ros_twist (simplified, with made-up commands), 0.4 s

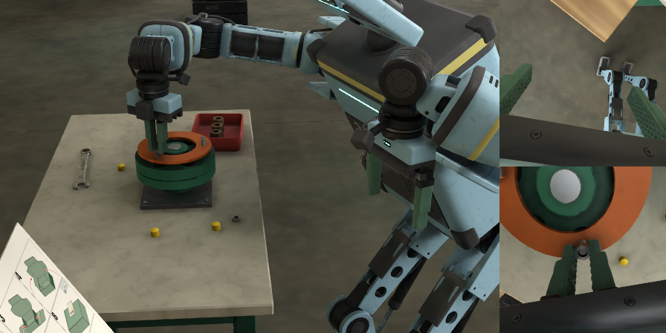R 551 -207 144, 0 -1 -100, -57 82 -1, 16. L 362 393 250, 0 0 -100, 0 -100 0, 110. Base. Camera 993 1224 817, -38 -82 -44, -90 43 -2

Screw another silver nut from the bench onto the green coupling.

right_twist: {linear: {x: 0.000, y: 0.000, z: -0.015}, angular: {x: 0.00, y: 0.00, z: 0.00}}
right_gripper: {position: 0.008}
left_twist: {linear: {x: 0.000, y: 0.000, z: 0.000}, angular: {x: 0.00, y: 0.00, z: 0.00}}
left_gripper: {position: 0.110}
cmd_vel: {linear: {x: 0.000, y: 0.000}, angular: {z: 0.000}}
